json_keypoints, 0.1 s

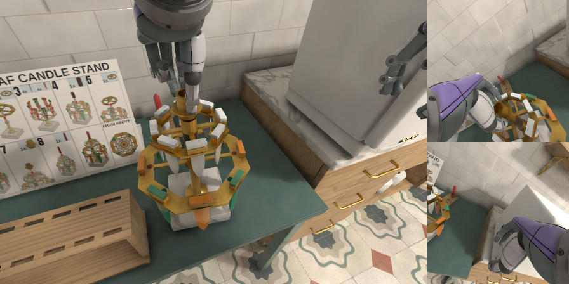R 459 -221 1074, 0 0 -100, 97 25 0, 41, tips 15 19 124, 23 75 125, 7 75 126, -10 40 66. L 436 91 1061, 1 0 -100, -85 -53 -1, 40, tips 15 -19 124, 24 -74 125, 6 -74 125, -10 -40 66. Base. Camera 192 12 1217, 70 10 -71, 14 -99 0
{"right": {"points": [459.2, -221.2, 1194.0, 429.7, -228.5, 1073.9, 488.9, -213.4, 1074.0], "thumb": [14.8, 18.5, 124.2], "index": [23.4, 74.7, 125.4], "middle": [6.6, 74.5, 125.6], "ring": [-10.0, 40.2, 66.1]}, "left": {"points": [435.7, 90.2, 1181.0, 411.0, 74.8, 1060.7, 461.9, 106.9, 1061.2], "thumb": [14.6, -18.7, 124.2], "index": [23.6, -73.9, 125.0], "middle": [6.3, -73.9, 125.3], "ring": [-9.7, -40.2, 65.7]}, "base": [0.0, 0.0, 0.000]}

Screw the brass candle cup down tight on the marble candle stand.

{"right": {"points": [459.1, -221.4, 1194.2, 429.7, -228.6, 1074.1, 488.9, -213.5, 1074.2], "thumb": [14.8, 18.0, 124.2], "index": [23.3, 74.9, 125.3], "middle": [6.5, 74.3, 125.6], "ring": [-10.0, 40.2, 66.2]}, "left": {"points": [435.7, 89.3, 1180.0, 413.4, 76.0, 1060.0, 457.6, 103.4, 1060.0], "thumb": [14.6, -23.7, 124.2], "index": [23.6, -69.9, 125.0], "middle": [6.3, -68.9, 125.3], "ring": [-9.8, -40.2, 65.8]}, "base": [0.0, -0.3, 0.000]}
